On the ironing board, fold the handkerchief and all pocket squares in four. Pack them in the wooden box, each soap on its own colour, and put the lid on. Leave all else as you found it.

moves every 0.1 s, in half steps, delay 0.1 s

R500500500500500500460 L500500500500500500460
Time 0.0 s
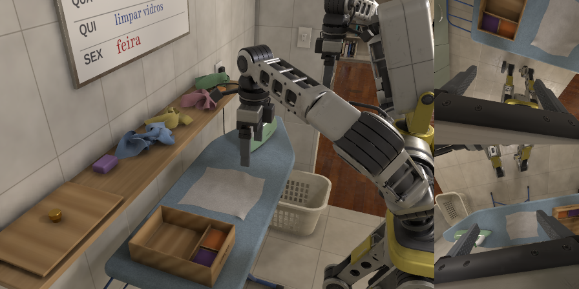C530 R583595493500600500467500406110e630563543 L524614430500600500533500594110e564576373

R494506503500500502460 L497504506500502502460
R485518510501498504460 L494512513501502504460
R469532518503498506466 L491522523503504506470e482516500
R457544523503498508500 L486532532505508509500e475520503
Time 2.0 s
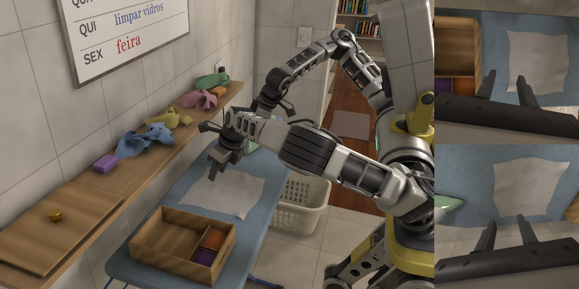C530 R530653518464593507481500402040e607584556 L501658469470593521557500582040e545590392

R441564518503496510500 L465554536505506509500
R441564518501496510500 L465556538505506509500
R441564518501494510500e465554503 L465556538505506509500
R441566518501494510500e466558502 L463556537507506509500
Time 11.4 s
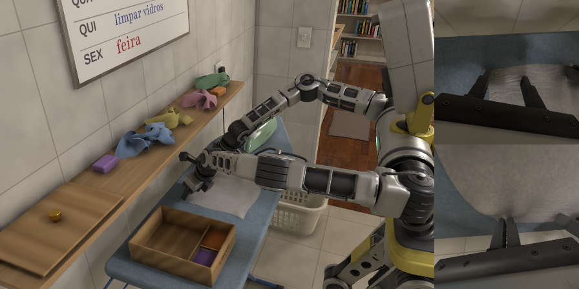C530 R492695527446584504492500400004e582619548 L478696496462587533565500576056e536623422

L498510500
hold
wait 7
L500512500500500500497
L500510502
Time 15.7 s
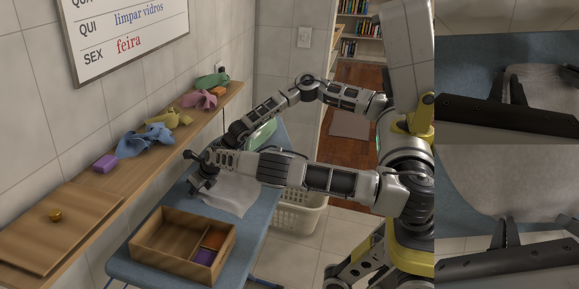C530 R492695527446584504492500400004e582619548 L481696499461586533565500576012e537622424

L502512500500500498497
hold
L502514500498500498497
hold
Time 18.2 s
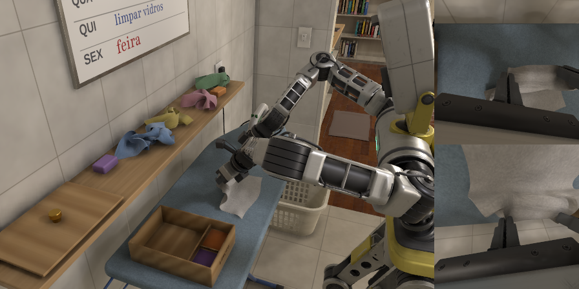C530 R516677516438578505491500400003e596604559 L505678489453578541566499575002e538601403

R536512491501502504500 L535512480503498504500
R536514491501502506500 L533514480501498504500
R536516491 L531516482501500506500
R534518490501500504500 L528518484
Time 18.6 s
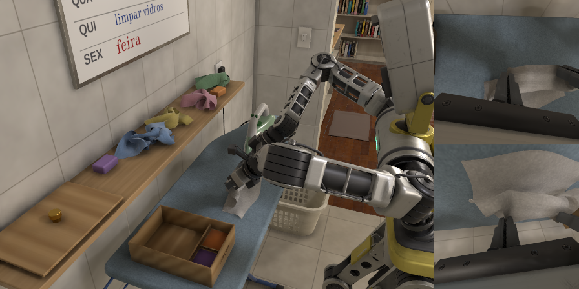C530 R523680513435576505492499400003e598605561 L512680486451576543566499575002e538603399

R529522492501502504500 L526522483501498504500e497512494
R527526495501502504500 L524524485501498504500
R523526495 L520526485
R516520498502502502500 L514522488500498502500
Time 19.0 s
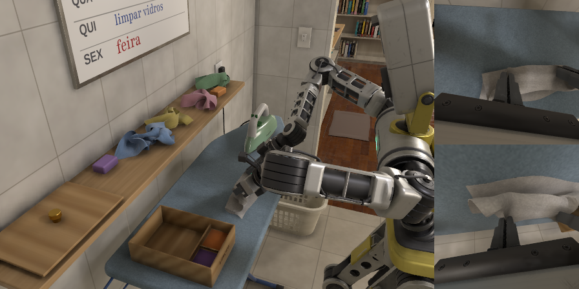C530 R529684510432573505492499400003e598609563 L518685483449573545566499575002e537606397

R512516500 L508516489
R508510503502500500500 L503508492500500502500
hold
hold
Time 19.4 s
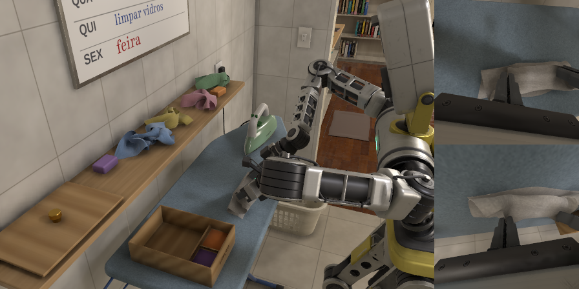C530 R531687509432573505492500400003e597612563 L520687482449572546566499575002e536609397

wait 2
R499494504502502500500e499488496 L497494496
R499486506 L494486497
R497476508 L492476497
R493468509502502500500 L490468499498496502500
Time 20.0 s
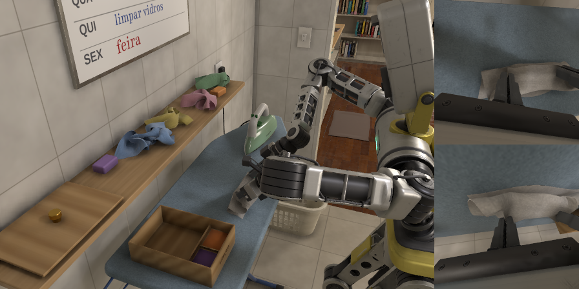C530 R531686509431573505492500400003e597610563 L520686482449572546566499575002e537608396

R489466509 L486464500
R487466510 L481464504
R484466512502502500500 L479466503
R482468512 L479468503
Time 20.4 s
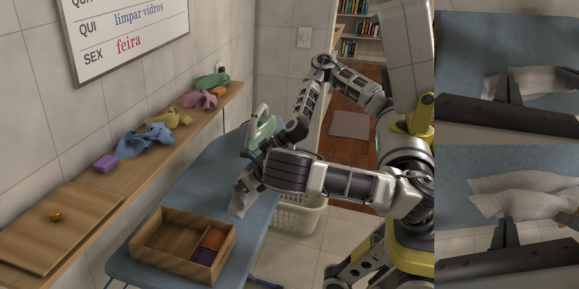C530 R529679510431572506492500400003e599606563 L518679483448572545565500576002e538603396

R480472514 L477472505
R478474515 L475474507
R474476517 L471474508
R470476516 L467476508
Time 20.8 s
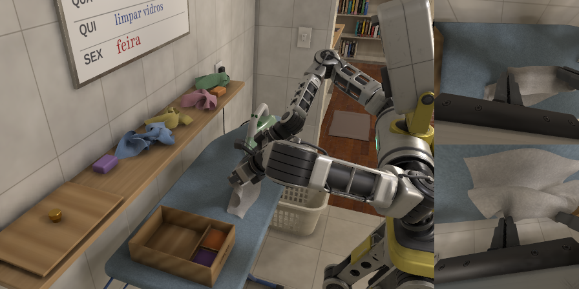C530 R525673512431572506491500400003e601603563 L513673485448572545565500576002e539600396

R467478518 L462478509500498502500
R465482518 L460482509e504488513
R465488520 L462488509
R465494520 L462494509
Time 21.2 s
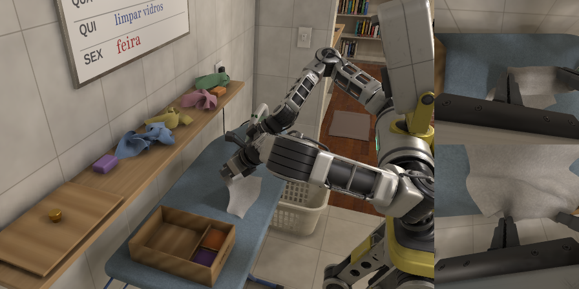C530 R518668515431572506491500400003e600601562 L506668488447572545565500576002e540597398

R467498518e491496491 L462498509
R470500516 L465500507
R476500515 L473500505
R484500512 L480500501
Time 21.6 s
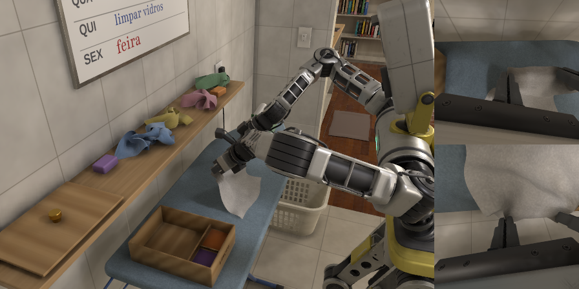C530 R511667518431572506491500400003e598601560 L499667491447572545565500576002e540598401

R491500509 L488500498
L494500497
hold
hold
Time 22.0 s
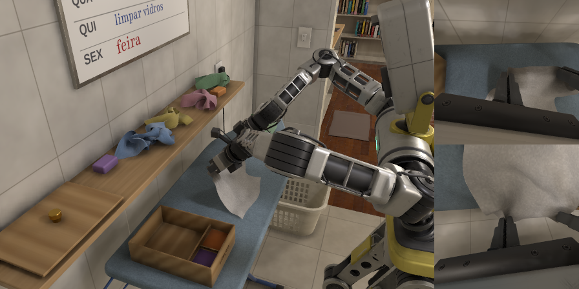C530 R508667519431572506491500400003e598601559 L497667492447572545565500576002e540599402

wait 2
R499494506 L494494497
R497486508 L492486497
R493478509 L490476499
R491472509 L488468500
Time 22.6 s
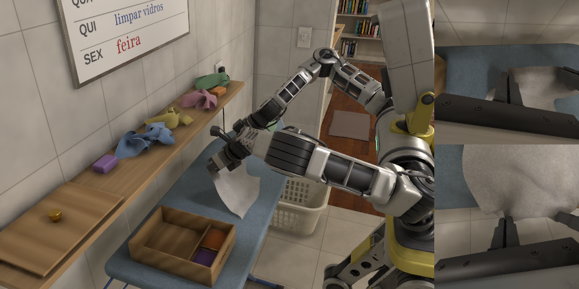C530 R508665519431572506491500400003e598600559 L496666492447572545565500576002e540598402

R489466509 L488464500
R489460509 L488462500498500502500
R491460507 L488460498
R493460507 L490458499
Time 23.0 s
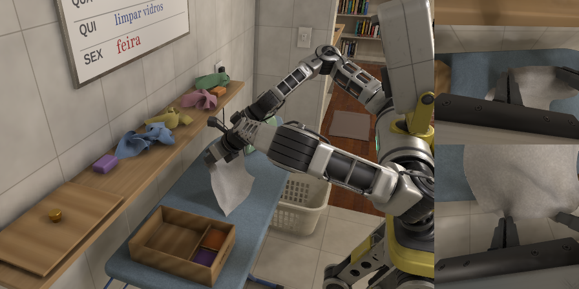C530 R506658520431572506491500400003e599598559 L494658493447572545565500576002e541595402

R495460505 L490458499
R495460505 L492460499
R495460505 L494462497
R497464506 L494464497
